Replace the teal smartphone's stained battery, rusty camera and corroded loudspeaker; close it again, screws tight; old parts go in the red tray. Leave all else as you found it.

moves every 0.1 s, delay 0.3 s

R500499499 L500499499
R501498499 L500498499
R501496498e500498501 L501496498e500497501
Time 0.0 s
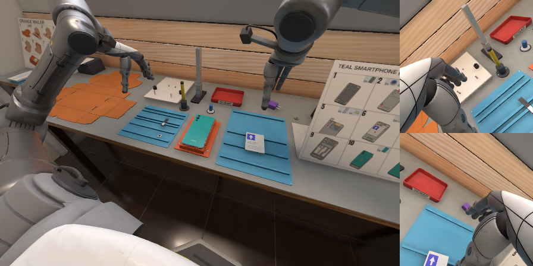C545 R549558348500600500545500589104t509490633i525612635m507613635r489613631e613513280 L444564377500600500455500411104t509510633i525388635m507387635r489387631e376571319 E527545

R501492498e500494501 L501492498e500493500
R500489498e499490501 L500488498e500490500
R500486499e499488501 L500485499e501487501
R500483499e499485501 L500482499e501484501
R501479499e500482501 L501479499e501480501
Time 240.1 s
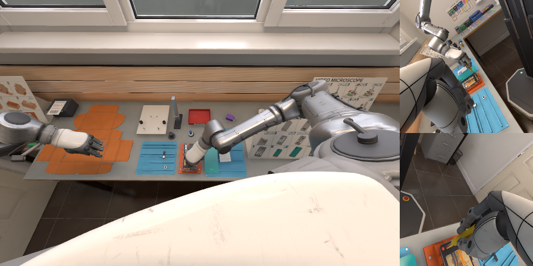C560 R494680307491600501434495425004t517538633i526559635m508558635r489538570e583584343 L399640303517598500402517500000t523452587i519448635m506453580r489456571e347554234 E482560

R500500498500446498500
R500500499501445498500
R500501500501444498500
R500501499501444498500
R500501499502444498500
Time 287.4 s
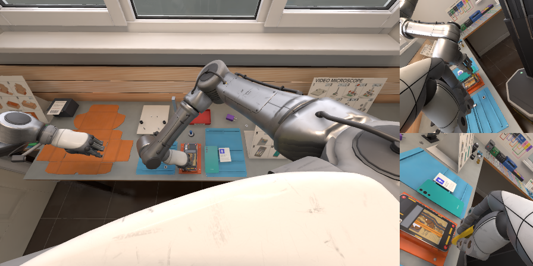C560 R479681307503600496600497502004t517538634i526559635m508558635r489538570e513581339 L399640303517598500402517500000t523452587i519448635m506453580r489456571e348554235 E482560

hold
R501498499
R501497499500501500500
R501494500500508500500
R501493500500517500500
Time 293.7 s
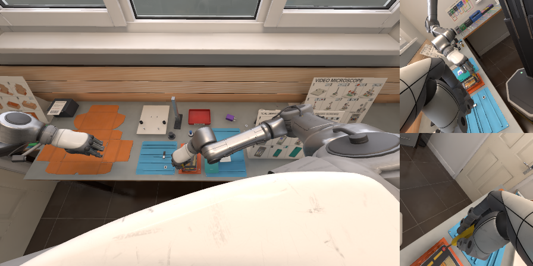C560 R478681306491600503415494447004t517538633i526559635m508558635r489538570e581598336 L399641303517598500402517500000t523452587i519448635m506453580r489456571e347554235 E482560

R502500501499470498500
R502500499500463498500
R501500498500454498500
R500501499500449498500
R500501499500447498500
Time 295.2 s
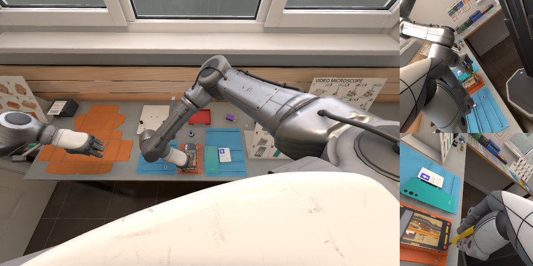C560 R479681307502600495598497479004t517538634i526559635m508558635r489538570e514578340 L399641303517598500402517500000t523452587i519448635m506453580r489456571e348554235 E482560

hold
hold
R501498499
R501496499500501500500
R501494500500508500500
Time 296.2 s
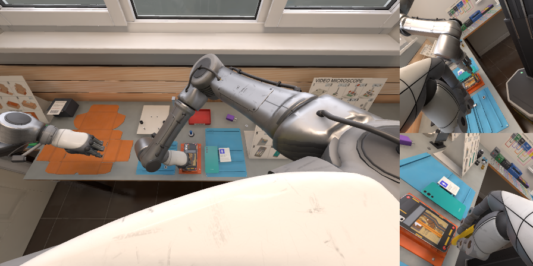C560 R479678307503600497600497491004t517538634i526559635m508558635r489538570e513577340 L399640303517598500402517500000t523452587i519448635m506453580r489456571e348554234 E482560

R502498500499555500500
R503498500499556500500e553506511
R503498500499556501500
R502498500499556501500e558503506
R502500499499555501500
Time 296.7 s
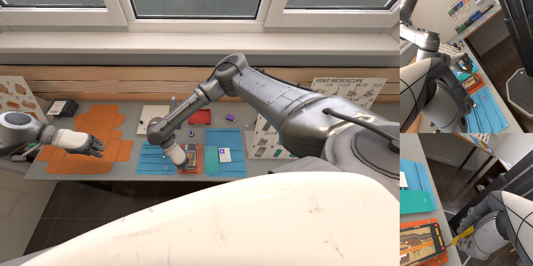C560 R479677307499600495552496415004t517538634i526559635m508558635r489538570e536580347 L399640303517598500402517500000t523452587i519448635m506453580r489456571e348554234 E482560

R502500500500555501500
R502500499500553502500
R502499497500550502500
R501498495500549502500e569559455
R501498496500551502500e568580431
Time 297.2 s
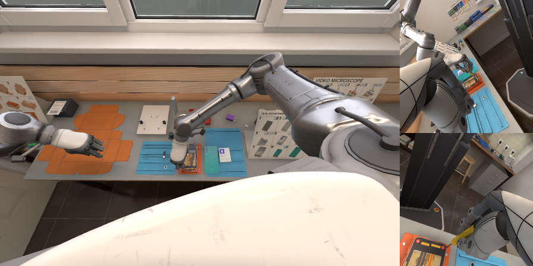C560 R479677308496600499456497410004t517538634i526559635m508558635r489538570e564581348 L399640302517598500402517499000t523452587i519448635m506453580r489456571e348554234 E482560

R502500498501554502500
R502500499502555502500
R501500500503555501500
R500500500503553500500
R501500500502544500500
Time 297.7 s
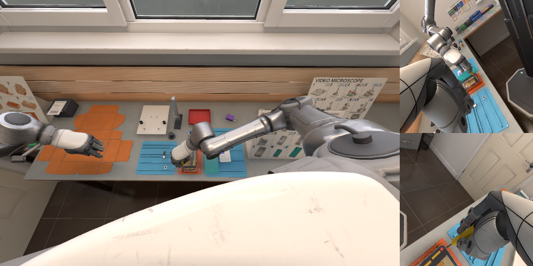C560 R478677307496600502402497481004t517538634i526559635m508558635r489538570e592617314 L399640302517598500402517499000t523452587i519448635m506453580r489456571e347554234 E482560

R501499499502532500500
R501499499502518500500
R501500500502507500500
R501500500502502500500
hold
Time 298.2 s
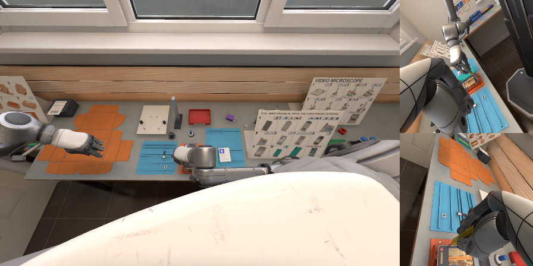C560 R479677308499600505414497550004t517538634i526559635m508558635r489538570e588636282 L399641303518598500402518500000t523452587i519448635m506453580r489456571e348554235 E482560

hold
hold
hold
hold
Re496504488
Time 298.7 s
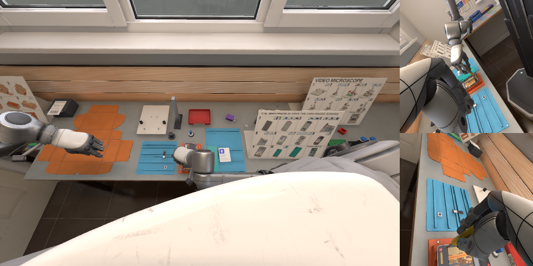C560 R479677308499600507417496556004t517538634i526559635m508558635r489538570e587638278 L399641303517598500402517500000t523452587i519448635m506453580r489456571e348554235 E482560

Re491508473
Re488510466
Re490507476
hold
hold
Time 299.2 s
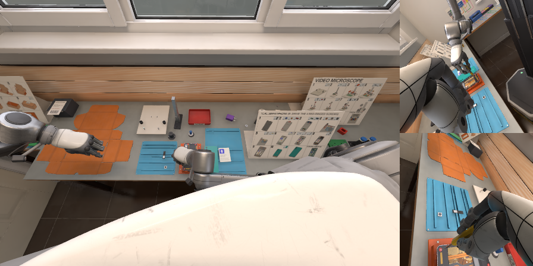C560 R479677308499600506417496556004t517538634i526559635m508558635r489538570e584641269 L399641303517598500402517500000t523452587i519448635m506453580r489456571e347554235 E482560

hold
hold
hold
Re496502493
Re492503485
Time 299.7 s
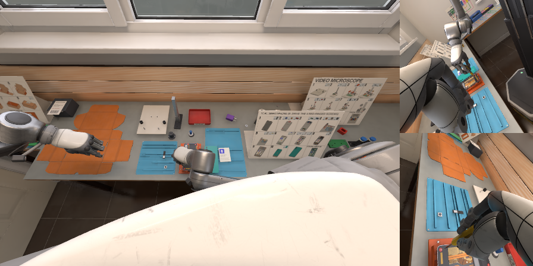C560 R479677308499600507417496556004t517538634i526559635m508558635r489538570e583641266 L399641303517598500402517499000t523452587i519448635m506453580r489456571e348554235 E482560

hold
hold
hold
R502499500500508500500
R501498500500516500500
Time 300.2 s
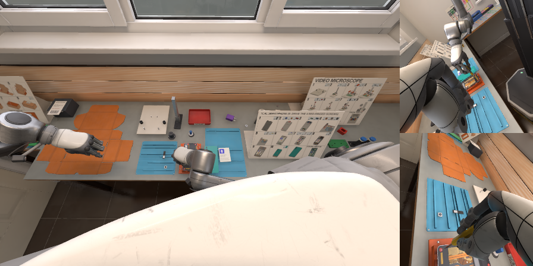C560 R479677308499600507417496556004t517538634i526559635m508558635r489538570e582642262 L399641303517598500402517500000t523452587i519448635m506453580r489456571e348554235 E482560

R501499499500522500500
R501501498501525500500e474505469
R501502498501519500500e484503485
R501502500501509500500
Re499500505
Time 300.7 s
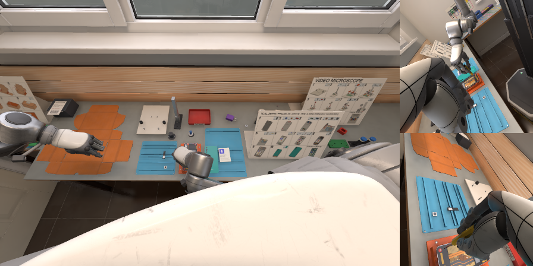C560 R479677308500600506432496574004t517538634i526559635m508558635r489538570e573644250 L399641303517598500402517500000t523452587i519448635m506453580r489456571e348554235 E482560

hold
hold
hold
hold
hold
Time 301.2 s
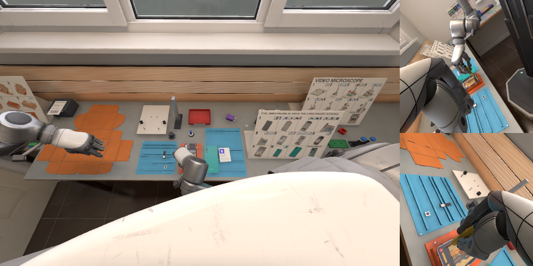C560 R479678308501600507442495582004t517538634i526559635m508558635r489538570e572644250 L399640303517598500402517500000t523452587i519448635m506453580r489456571e348554235 E482560

R502500497
R502500496501500500500
R501501496
R501503498
R501505499
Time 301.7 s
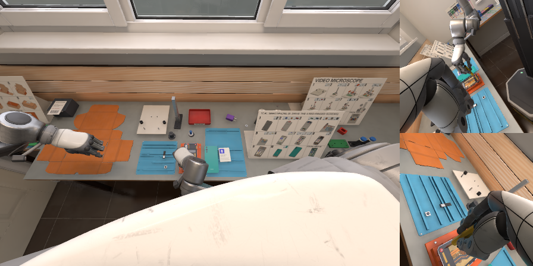C560 R479678308501600507442495582004t517538634i526559635m508558635r489538570e573644250 L399641303517598500402517499000t523452587i519448635m506453580r489456571e348554235 E482560

R501505500
hold
hold
hold
R502500499
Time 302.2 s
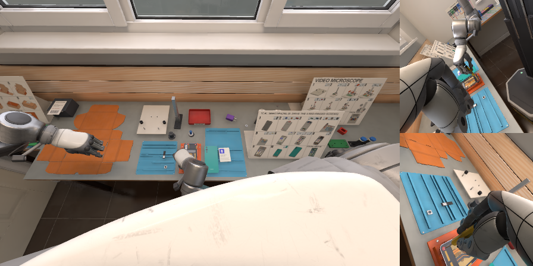C560 R479680307501600508442495581004t517538634i526559635m508558635r489538570e573644249 L399640303517598500402517500000t523452587i519448635m506453580r489456571e348554235 E482560

R501501499
R501502499
R501503500
hold
hold
R502501499500495500500
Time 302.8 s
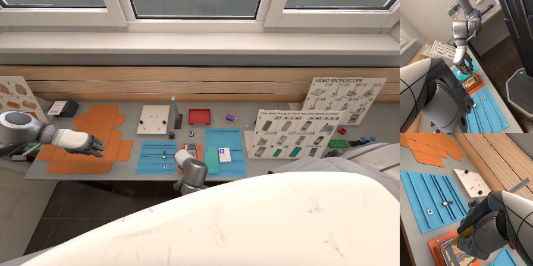C560 R479680307501600508442494581004t517538634i526559635m508558635r489538570e573644249 L399640303517598500402517500000t523452587i519448635m506453580r489456571e348554235 E482560

R502501499500484500500
R501501500500470501500
R502501500500456501500
R503501500500447500500
R503501500499445500500
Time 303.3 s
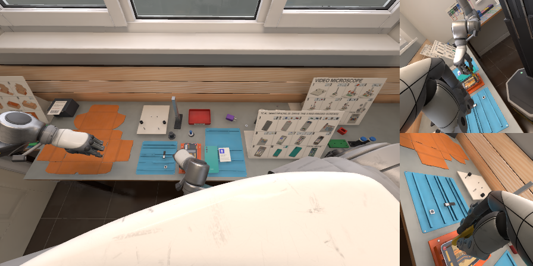C560 R479680307500600508431494572004t517538634i526559635m508558635r489538570e580643258 L399641303517598500402517500000t523452587i519448635m506453580r489456571e348554236 E482560

R502501501498445500500
R502501501498445500500
R503501501498446500500
R504501501497449500500
R504501502498453499500
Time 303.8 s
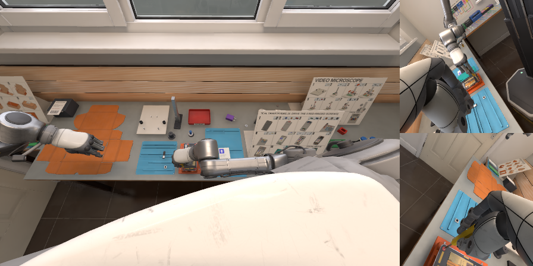C560 R478680307494600507401495486004t517538633i526559635m508558635r489538570e591621310 L398640303517598500402517500000t523452587i519448635m506453580r489456571e347554235 E482560

R503500503498456498500
R502500501499456498500
R501500500499452498500
R501500499499448498500
R501500499500446498500
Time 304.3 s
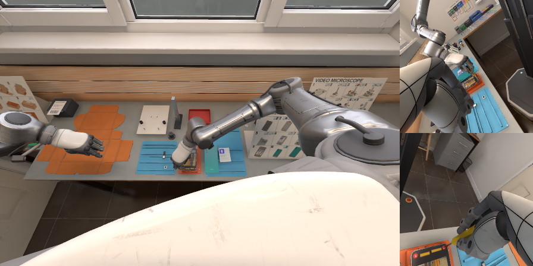C560 R479680307492600500446496416004t517538633i526559635m508558635r489538570e567588345 L399641303517598500402517500000t523452587i519448635m506453580r489456571e348554234 E482560

R500500499500445498500
R500500499501445498500
R500500499501444499500
R501500499502444499500
R501501499502445499500
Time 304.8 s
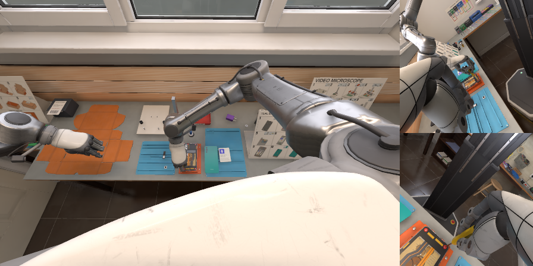C560 R479681307496600495526496404004t517538633i526559635m508558635r489538570e543586346 L399640303517598500402517500000t523452587i519448635m506453580r489456571e348554234 E482560

R501501499502445500500
R501501500502450500500
R501501500502461500500
R501500500501475500500
R501500499500488500500
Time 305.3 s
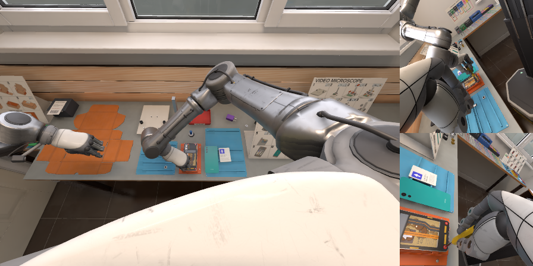C560 R480681307501600495598498478004t517538634i526559635m508558635r489538570e517582340 L399640303517598500402517500000t523452587i519448635m506453580r489456571e348554235 E482560

hold
R501501499501500500500
hold
hold
R501498500
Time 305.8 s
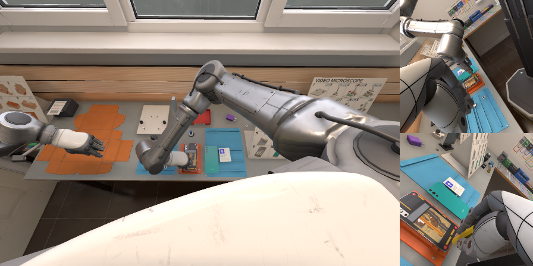C560 R479681307503600497600498509004t517538634i526559635m507558635r489538570e513581338 L399640303517598500402517500000t523452587i519448635m506453580r489456571e348554234 E482560

R501496500500501500500
R501494500500508500500
R501493499500517500500
R501494500500531500500
R501497500500544500500
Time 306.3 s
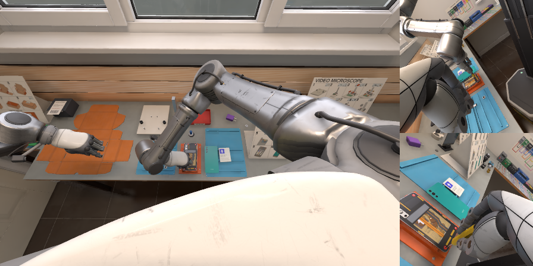C560 R479680307503600497600497508004t517538634i526559635m508558635r489538570e513581339 L399640303517598500402517500000t523452587i519448635m506453580r489456571e348554234 E482560

R502499500499551500500e536510510
R502499500499554500500
R502499500499555501500
R502500500499556501500e553508508
R502500500499555501500
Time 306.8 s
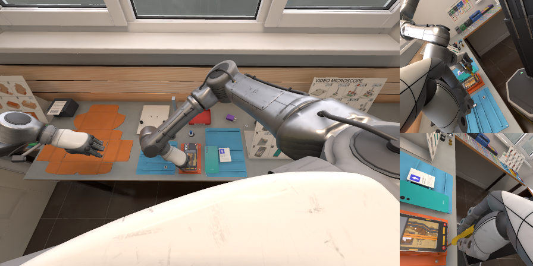C560 R479678307501600496586497450004t517538634i526559635m508558635r489538570e524583343 L399640303517598500402517500000t523452587i519448635m506453580r489456571e348554234 E482560

R502499500499555501500
R502499499499556501500e559508498
R502500499499556501500
R501500499500555501500
R501499498500555502500e563534469
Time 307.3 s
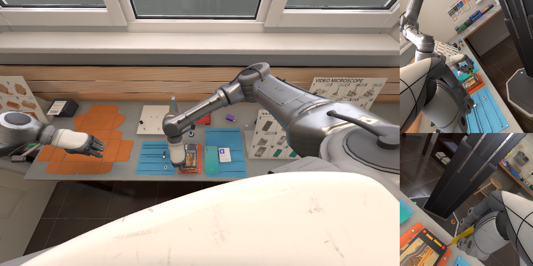C560 R479678307497600497495497400004t517538634i526559635m508558635r489538570e557588346 L399640303517598500402517500000t523452587i519448635m506453580r489456571e348554234 E482560

R501498496500555503500
R501499497501555503500
R501499498501554502500e540574411
R501499499501550501500
R501500500502539501500
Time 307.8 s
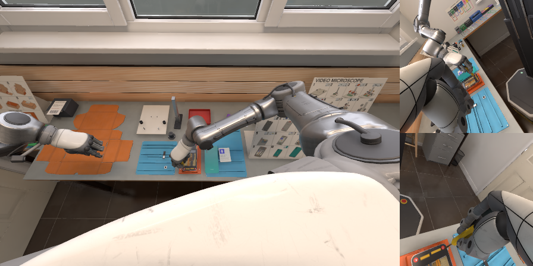C560 R479678307496600500414497450004t517538634i526559635m508558635r489538570e587608326 L399640302518598500402518499000t523452587i519448635m506453580r489456571e348554234 E482560

R500500499503526501500
R500500500502513500500
R501500500
hold
hold
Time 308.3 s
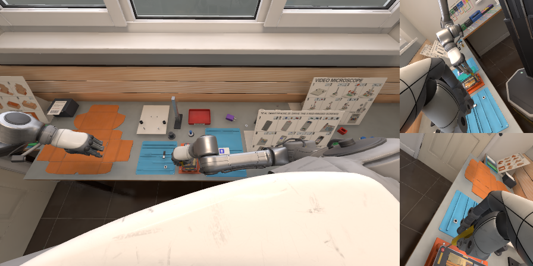C560 R478678308496600503401496514004t517538634i526559635m508558635r489538570e592629297 L399640303517598500402517500000t523452587i519448635m506453580r489456571e347554235 E482560

R502498497503500501500
R503499496504500502500
R503501496
R503503498
R501503500500500501500
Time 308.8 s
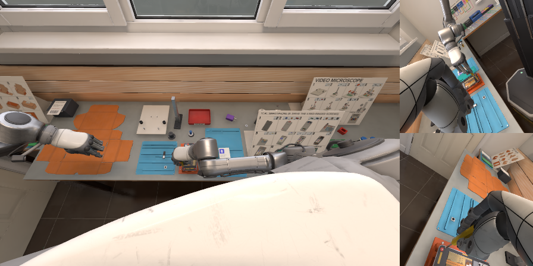C560 R479678307496600506402495517004t517538634i526559635m508558635r489538570e593630293 L399640303517598500402517500000t523452587i519448635m506453580r489456571e347554234 E482560

R501503500
hold
R501500499
hold
hold
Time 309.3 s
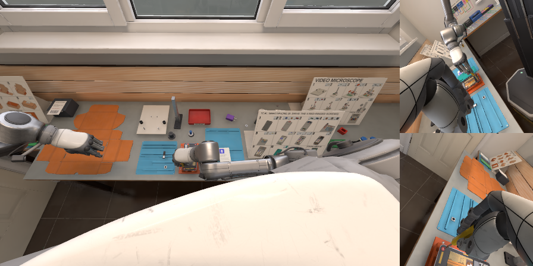C560 R479679307495600507402493517004t517538634i526559635m508558635r489538570e594631291 L399640303517598500402517500000t523452587i519448635m506453580r489456571e347554235 E482560

R501500500
R501501499
R501503499
R502505499
R502505499
hold
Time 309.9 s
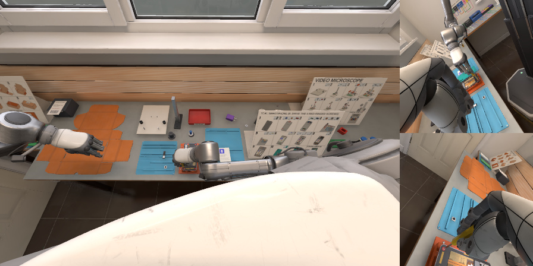C560 R479680307494600507402493517004t517538634i526559635m508558635r489538570e593631291 L399640303517598500402517500000t523452587i519448635m506453580r489456571e347554235 E482560

R502503499500495499500
R502502500500484499500
R502502500500471500500
R502502501499458500500
R503501501499452500500
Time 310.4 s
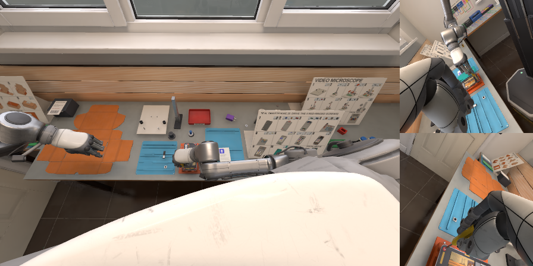C560 R479680307494600507400494507004t517538633i526559635m508558635r489538570e594628297 L399640303517598500402517500000t523452587i519448635m506453580r489456571e347554235 E482560

R503501502499452499500
R503501502498456499500
R503501502498461499500
R503500502499464499500
R503500501499464498500
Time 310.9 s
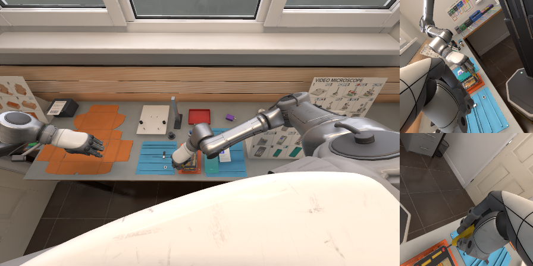C560 R478680306490600502425494434004t517538633i526559635m508558635r489538570e578595338 L399640303517598500402517500000t523452587i519448635m506453580r489456571e347554234 E482560

R502500500500461498500
R501500499500454498500
R501501499500449498500
R500501499500447498500
R500500499501447498500
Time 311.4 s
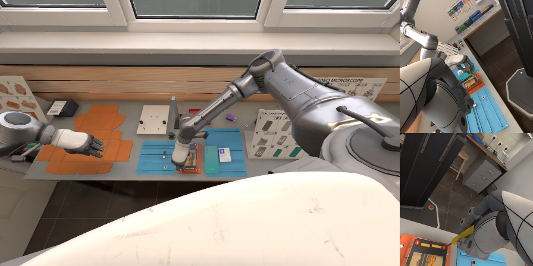C560 R479680307492600496485495401004t517538633i526559635m508558635r489538570e552579349 L399640303517598500402517500000t523452587i519448635m506453580r489456571e348554234 E482560

R500500499501447498500
R501501499502447499500
R501501499502447500500
R501501499502447500500
R501501499502447500500
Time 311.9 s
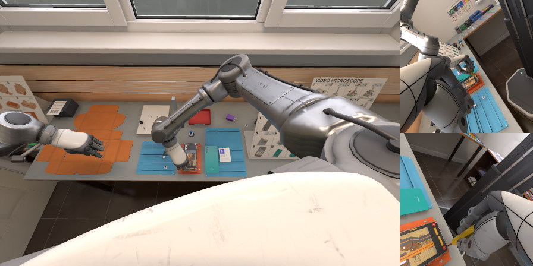C560 R479680307498600493564496423004t517538633i526559635m508558635r489538570e531581346 L399640303517598500402517500000t523452587i519448635m506453580r489456571e348554234 E482560

R501501499502452500500
R501501499501462500500
R501500499501476500500
R501500499501489500500
hold
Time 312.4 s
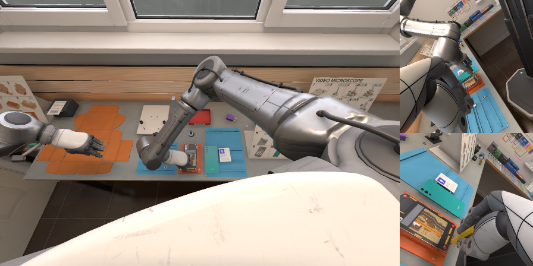C560 R479680307503600496600498508004t517538633i526559635m508558635r489538570e510577339 L399640303517598500402517500000t523452587i519448635m506453580r489456571e348554235 E482560

hold
hold
R501496499
R502493499
R502492500
R502493500
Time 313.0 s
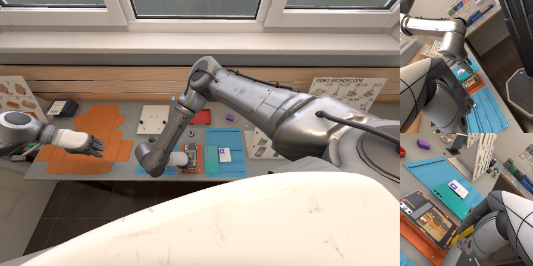C560 R479680307503600497598497517004t517538633i526559635m508558635r489538570e508577338 L399640303517598500402517500000t523452587i519448635m506453580r489456571e348554234 E482560

R501495499
hold
hold
hold
R501499500500507499500
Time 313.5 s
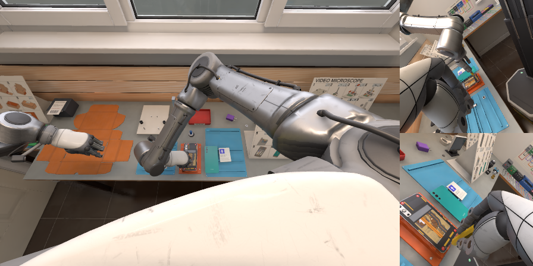C560 R479677307503600497598497517004t517538634i526559635m508558635r489538570e509575339 L399640303517598500402517500000t523452587i519448635m506453580r489456571e348554234 E482560

R501499500500515499500
R502498500499528499500
R502498501498539499500
R502498501498547499500e530509511
R502498501498551498500
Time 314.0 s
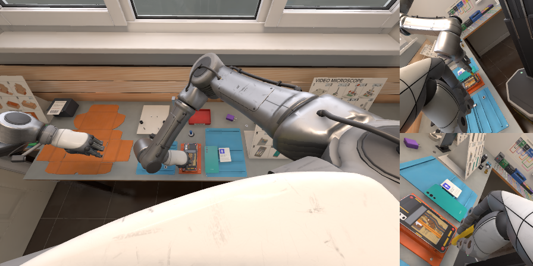C560 R480677307504600496600496496004t517538634i526559635m508558635r489538570e512577340 L399640303517598500402517500000t523452587i519448635m506453580r489456571e348554235 E482560

R502498500498552498500
R502498500498552499500e545507511
R502498500498552500500
R502498500498552500500
R502499500499552500500e557503505
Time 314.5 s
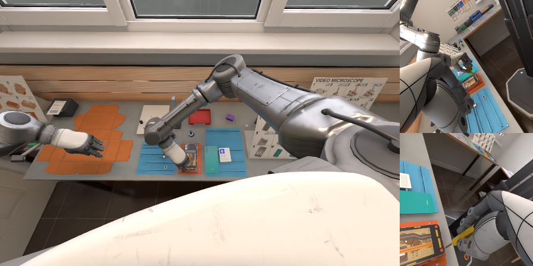C560 R480676307501600491559493420004t517538633i526559635m508558635r489538570e531580346 L399640303517598500402517500000t523452587i519448635m506453580r489456571e348554234 E482560

R503499500500552501500
R502499500500552501500e554497501
R503500500500552501500
R502499499500548502500e551511489
R501498496500542503500
